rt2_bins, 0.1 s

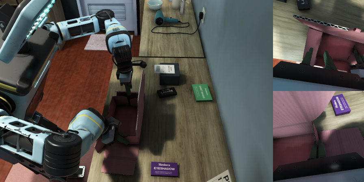R 502 -113 29, 66 2 -75, 3 -100 0, 2. L 499 116 128, 9 -3 -100, -2 -100 3, 37. Base. Camera 616 -687 914, -7 71 -70, 100 7 -3

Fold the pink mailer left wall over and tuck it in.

0 128 128 129 128 128 128 255 130 134 128 117 124 128 163 128 128 128
